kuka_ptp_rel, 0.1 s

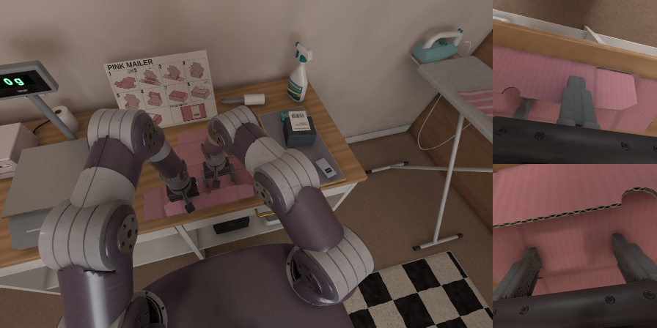R joints -18 64 20 69 -1 27 19, 516 -45 835, 0 0 -100, 0 100 0, 94. L joints -17 45 27 95 -1 12 18, 436 81 880, 1 -1 -100, -1 100 -1, 0. Torso joints 811. Base. Camera 39 -19 1678, 52 -15 -84, -27 -96 1

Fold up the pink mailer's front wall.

R: PTP_REL {A1 0.35, A2 -0.41, A3 0.10, A4 0.39, A5 1.35, A6 -0.18, A7 -1.43}
R: GRIP(94.0)
L: PTP_REL {A1 -1.56, A2 -1.83, A3 0.84, A4 2.24, A5 -0.26, A6 -1.26, A7 1.82}
L: GRIP(0.3)
